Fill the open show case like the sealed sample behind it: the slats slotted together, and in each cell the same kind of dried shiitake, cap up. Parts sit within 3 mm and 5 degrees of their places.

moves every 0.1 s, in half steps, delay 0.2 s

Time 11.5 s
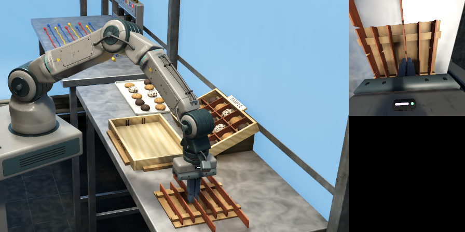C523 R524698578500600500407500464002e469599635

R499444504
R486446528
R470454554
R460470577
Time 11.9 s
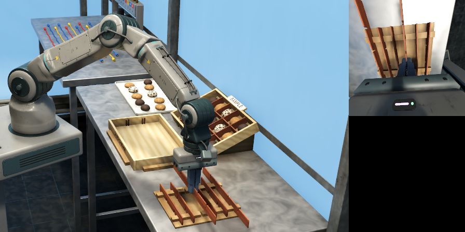C523 R524689578500600500407500464002e467595636

R455486586
R453494592
R453494592
R453494592
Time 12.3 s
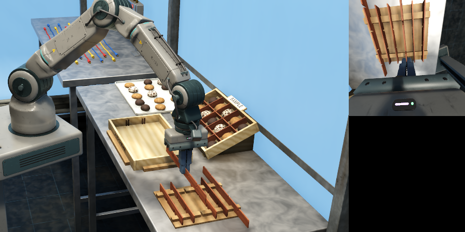C523 R516682592500600500407500464002e460582646

R451496591
R451496591
R453494592
R453494592
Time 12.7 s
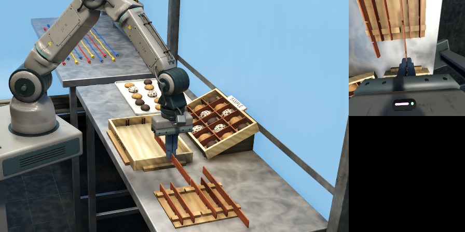C523 R506681612500600500407500464002e450571658

R453496592
R453496592
R454496588
R463496572
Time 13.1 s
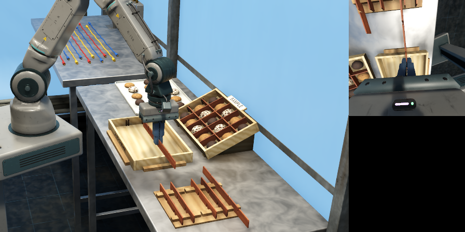C523 R496680631500600500407500464002e439564666

R473496551
R487498526
R495500509501498499500
hold
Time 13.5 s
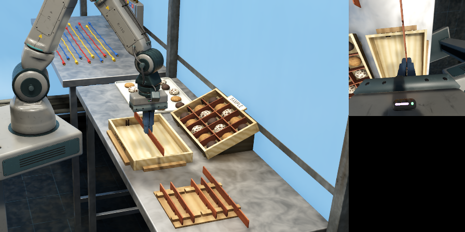C523 R488679646500600499407500464002e429559671

hold
hold
hold
hold
hold
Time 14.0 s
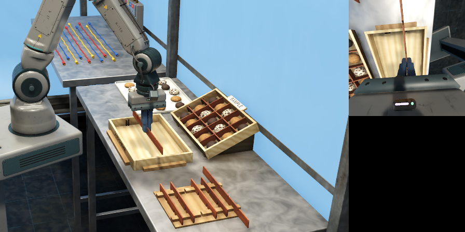C523 R487679647500600500407500463002e428559671

hold
R491508525
R481516548
R474522568
R471526571
R478528558
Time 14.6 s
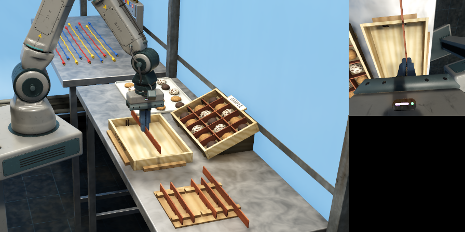C523 R485681653500600500407500463002e427559672

R485528538501502501500
R494524519
R497520506
R499514501
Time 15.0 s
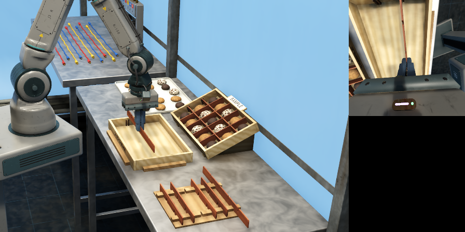C523 R481687664500600500407500464002e427559676

R500508500
R500508500
R500508500
R500506500
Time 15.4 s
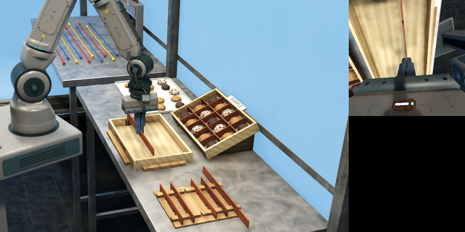C523 R480690665500600500407500464002e430560677

hold
hold
R500498500
R501496499
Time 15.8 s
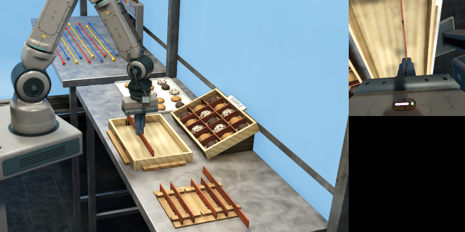C523 R480691665499600501407500464002e431560677

R501496499
R500498497
R500500497
R501502499
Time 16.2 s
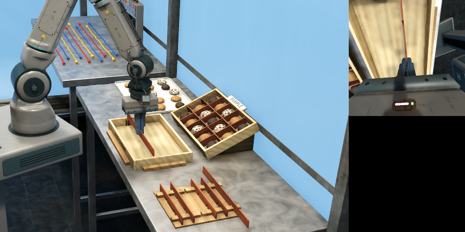C523 R481690664500600500407500464002e430560677

R500504500
R500504500
hold
R500502500
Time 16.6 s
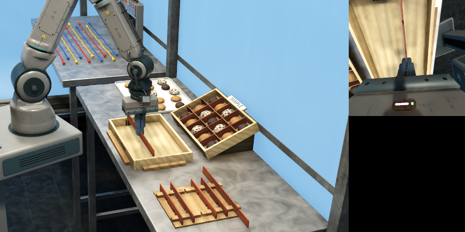C523 R480691664500600500407500464002e431560677

hold
hold
hold
R500504500
R500508500
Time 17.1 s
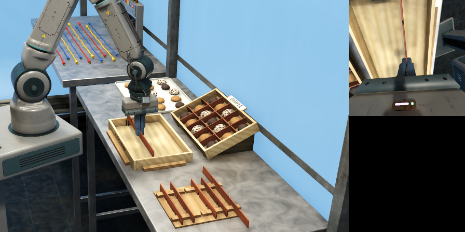C523 R480691664500600500407500464002e431560677

R500510500
R500510500
R500510500
R500510500
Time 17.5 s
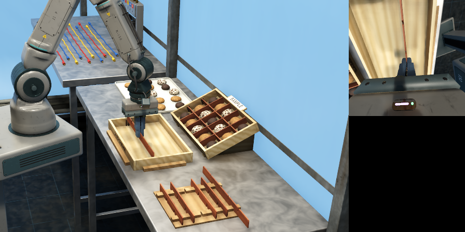C523 R480693664500600500407500464002e432561677

R500510500
R500510500
R500510500
R500512500
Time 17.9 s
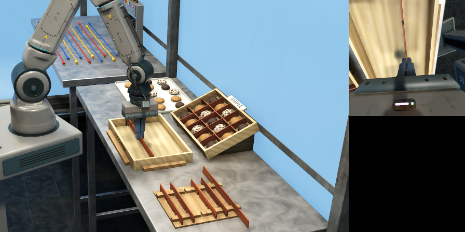C523 R480695664500600500407500464002e434562677

R500512500
R500510500
R500510500
R500510500
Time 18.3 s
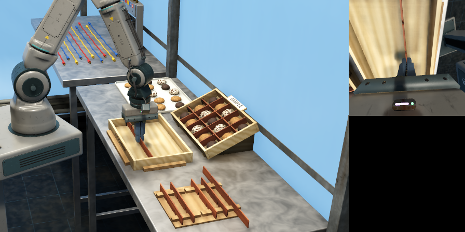C523 R480697664500600500407500464002e436563678

R500500500500500500500
hold
hold
hold
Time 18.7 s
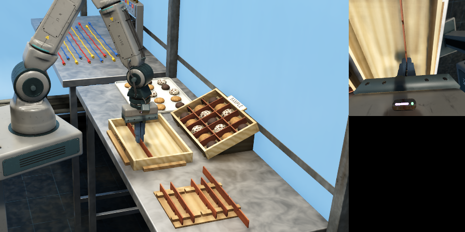C523 R481697664500600500407500464002e437563678

hold
hold
R500500500500500500514
hold
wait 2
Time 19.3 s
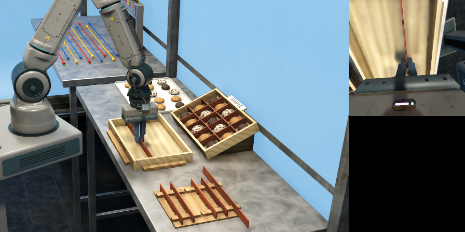C523 R480697664500600500407500464016e437563678

hold
hold
hold
R500486500
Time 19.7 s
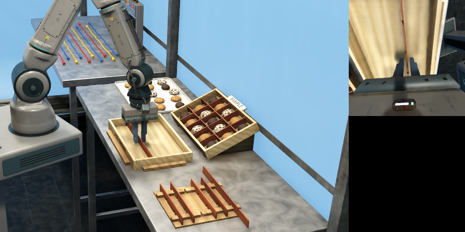C523 R480697664500600500407500464016e437563678

R500468500
R500452500
R504446496
R521450476
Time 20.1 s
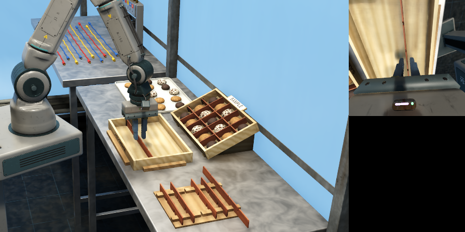C523 R480693664500600500407500464016e434562678

R541460451
R561480431
R571498421500500500508
R573506418
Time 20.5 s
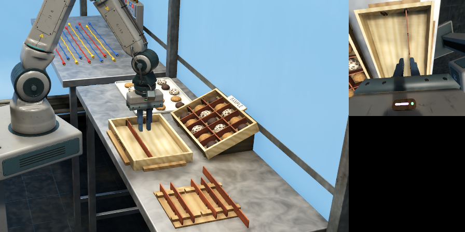C523 R486683657500600500407500464016e429559675

R572506417
R570506418
R572506419
R572506419
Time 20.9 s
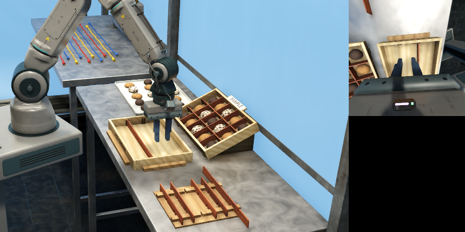C523 R502684640500600500407500464024e442565671

R572506419
R572506419
R573506418
R570506418
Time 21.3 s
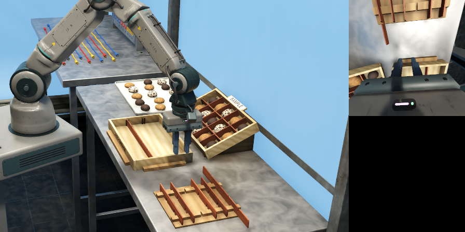C523 R517686623500600500407500464024e455575664

R570504418
R572504419
R569506422
R557506436
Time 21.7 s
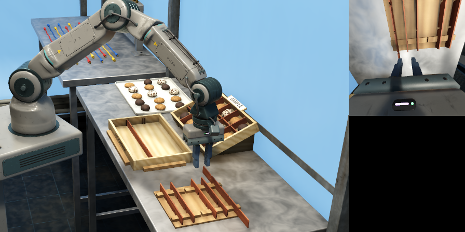C523 R532687606500600500407500464024e466587653

R541502454
R521500476
hold
hold
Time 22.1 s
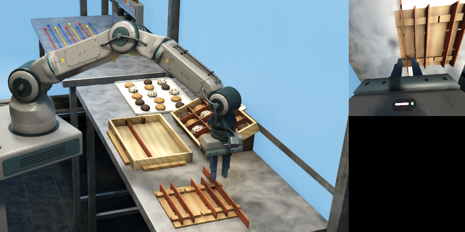C523 R543688594500600500407500464024e474602643

hold
hold
hold
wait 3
R509506478
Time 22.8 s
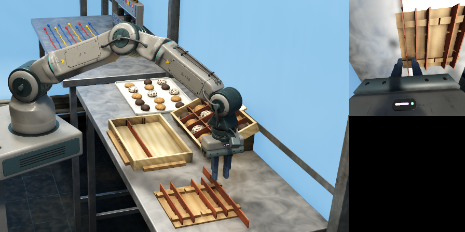C523 R543688594500600500407500464024e474603642

R518516459
R515536460
R510546477
R504538493
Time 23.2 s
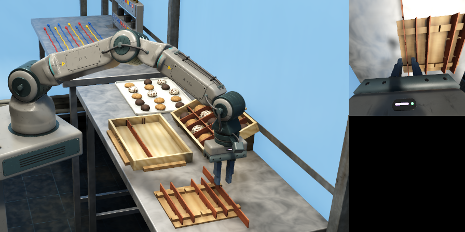C523 R546690588500600500407500464024e475607638

R503524497
R500510500
hold
hold
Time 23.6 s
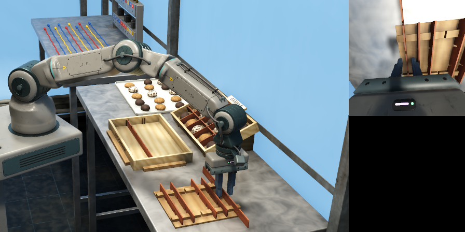C523 R546697586500600500407500464024e477614635

R500500500500500500476
hold
hold
hold
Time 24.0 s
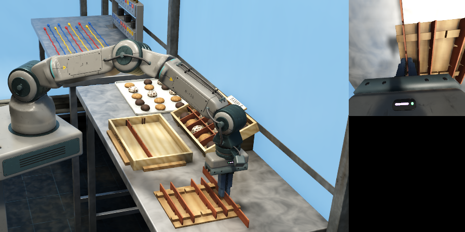C523 R546697586500600500407500464002e477614635

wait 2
R500484500
R500466500
R500450500
R496444504
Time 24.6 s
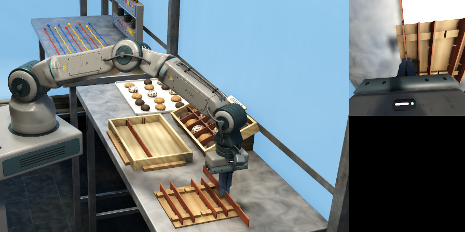C523 R546695586500600500407500464002e477613635

R480444525
R463454553
R452470575
R444486584
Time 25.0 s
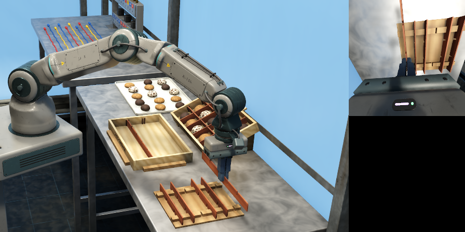C523 R544685590501600500407501464002e475606638

R441494587
R440494588
R440496588
R440496588
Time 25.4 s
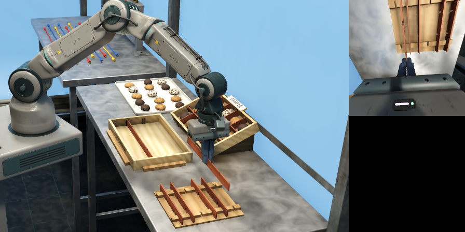C523 R532681607501600500407501464002e467588651

R441496590
R441494590
R440494588
R441496587
